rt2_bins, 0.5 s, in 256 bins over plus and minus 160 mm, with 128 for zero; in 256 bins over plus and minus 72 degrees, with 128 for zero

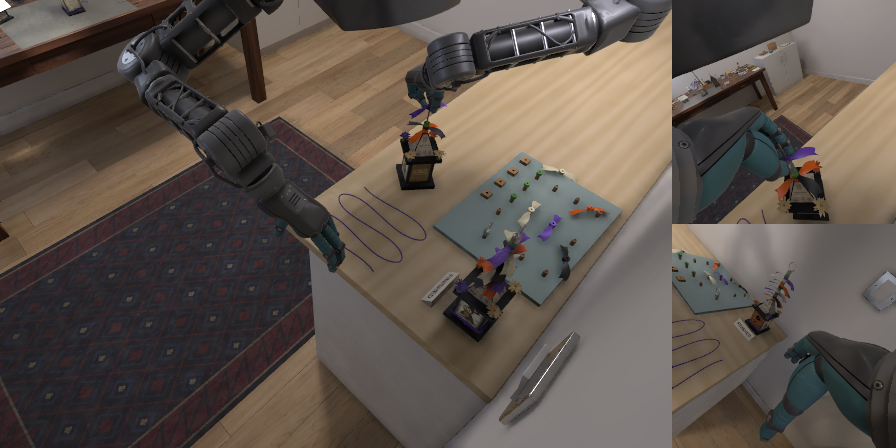R 412 -385 1016, 1 0 -100, 78 63 0, 96, tips 15 -12 123, 21 106 124, 4 106 125, -13 107 122. L 192 9 1035, -1 27 -96, 100 -2 -2, 7, tips 15 -35 125, 24 -57 125, 6 -58 125, -10 -41 62. Base. Camera 815 -533 1612, -55 28 -79, 43 90 1

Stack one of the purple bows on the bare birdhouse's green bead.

0 128 128 128 128 128 128 0 128 128 128 128 128 128 128 128 128 128 128 128 128 128 101 128 128 128 255 128 128 128 128 128 128 128 128 128 128 128 128 128 128 128
